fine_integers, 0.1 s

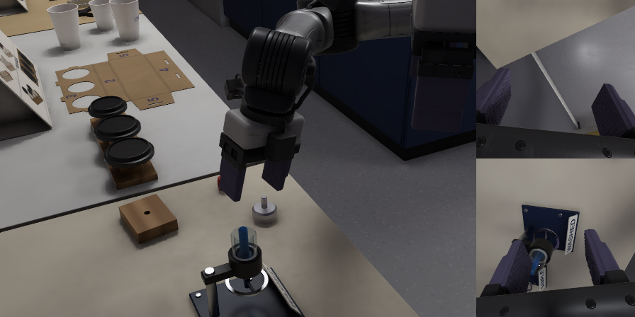R 583 -224 158, 21 -5 -98, -95 -23 -20, 62. L 487 0 363, 1 -3 -100, -57 -82 2, 94. Camera 818 389 591, -29 -81 -52, -93 37 -6
58255,-22409,15811,-23744,18856,-3071,6215,48692,15,36324,29724,-9378,272,9400

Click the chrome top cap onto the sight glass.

55903,-26163,14270,-26551,14150,-5046,6214,48704,23,36338,29734,-9378,270,9400
